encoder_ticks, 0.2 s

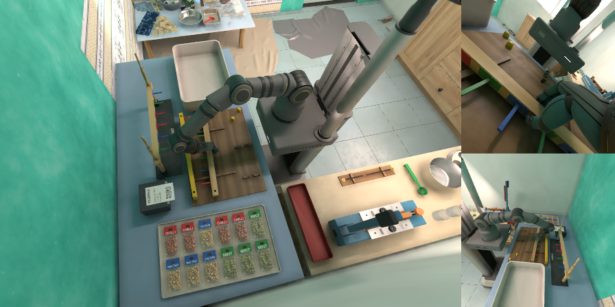R joints -2 70 18 58 -9 96 -158, 452 81 31, -9 -9 -99, -99 5 9, 21, tips 13 23 104, 17 56 106, 3 57 105. Torso joints 539. Base. Camera 492 569 1001, -13 -42 -90, -97 23 3
2026,2845,2252,2705,1946,3138,250,21,13,23,104,17,56,106,3,57,105,539,0,0,2048

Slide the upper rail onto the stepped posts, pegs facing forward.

2031,2813,2257,2721,1949,3154,253,6,15,44,97,17,42,101,3,50,103,539,0,0,2048
